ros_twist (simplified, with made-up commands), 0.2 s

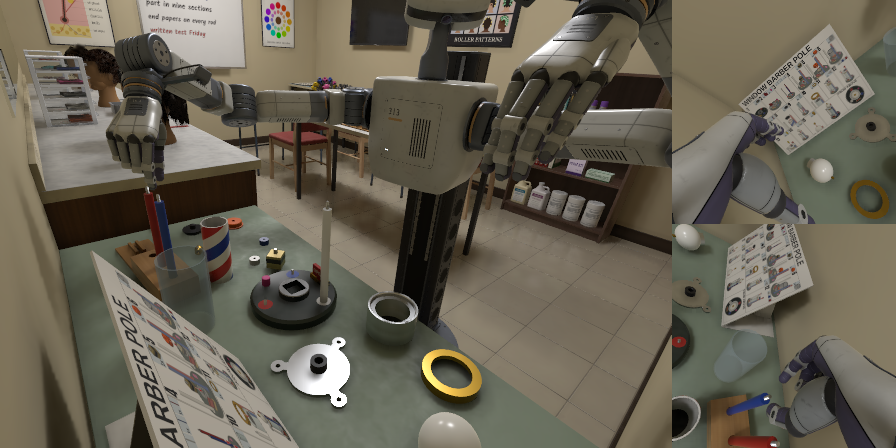R 692 -184 257, 0 0 -100, 64 77 0, 16, tips 15 26 124, 15 68 125, 7 44 74, -10 40 66, -21 39 59. L 520 360 383, 0 0 -100, -98 20 0, 96, tips 15 12 123, 21 -106 124, 4 -106 125, -13 -107 122, -28 -104 102. Base. Camera 932 446 470, -69 -58 -44, -66 75 5

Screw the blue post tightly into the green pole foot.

right_twist: {linear: {x: 0.000, y: -0.001, z: -0.020}, angular: {x: 0.00, y: 0.00, z: 0.00}}
right_gripper: {position: 0.016}
right_thumb: {thumb_x: 0.000, thumb_y: 0.000, thumb_z: 0.000}
right_index: {index_x: 0.000, index_y: 0.000, index_z: 0.000}
right_middle: {middle_x: 0.000, middle_y: 0.000, middle_z: 0.000}
right_ring: {ring_x: 0.000, ring_y: 0.000, ring_z: 0.000}
right_little: {little_x: 0.000, little_y: 0.000, little_z: 0.000}
left_twist: {linear: {x: 0.000, y: 0.000, z: 0.000}, angular: {x: 0.00, y: 0.00, z: 0.00}}
left_gripper: {position: 0.096}
left_thumb: {thumb_x: 0.000, thumb_y: 0.000, thumb_z: 0.000}
left_index: {index_x: 0.000, index_y: 0.000, index_z: 0.000}
left_middle: {middle_x: 0.000, middle_y: 0.000, middle_z: 0.000}
left_ring: {ring_x: 0.000, ring_y: 0.000, ring_z: 0.000}
left_little: {little_x: 0.000, little_y: 0.000, little_z: 0.000}
cmd_vel: {linear: {x: 0.000, y: 0.000}, angular: {z: 0.00}}
